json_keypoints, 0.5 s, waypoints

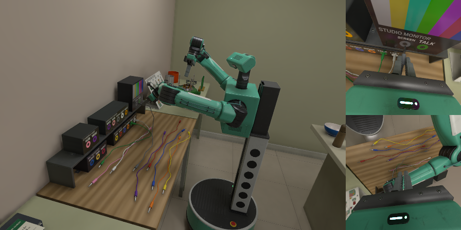R 410 91 453, 15 34 -93, 0 94 35, 5. L 720 28 175, 71 0 -71, 1 -100 1, 12. Base. Camera 173 1435 785, 20 -89 -42, -96 -25 8
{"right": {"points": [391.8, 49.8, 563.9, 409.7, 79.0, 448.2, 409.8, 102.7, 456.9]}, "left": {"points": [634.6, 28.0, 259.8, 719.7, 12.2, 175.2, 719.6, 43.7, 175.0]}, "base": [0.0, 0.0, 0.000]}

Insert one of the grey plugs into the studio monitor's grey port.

{"right": {"points": [391.8, 50.0, 563.9, 409.7, 78.0, 447.8, 409.8, 103.9, 457.3]}, "left": {"points": [647.6, 28.6, 259.4, 732.6, 18.6, 174.7, 732.5, 38.6, 174.6]}, "base": [-0.1, 0.0, 0.000]}
